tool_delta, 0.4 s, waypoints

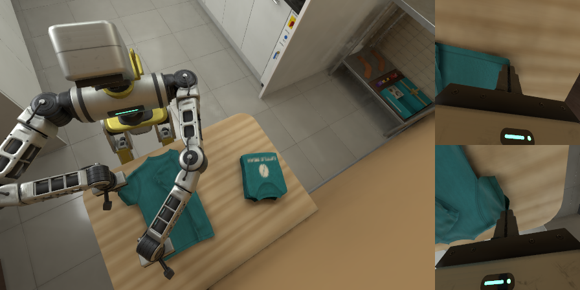R -297 900 189, -3 100 3, -90 -2 -43, 2. L -95 926 -55, 8 98 -17, -90 0 -44, 3. Base. Camera 1768, 11 91 41, 99 -12 0

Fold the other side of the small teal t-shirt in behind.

R499471472499500500501 L503489488499500500499 B500500500
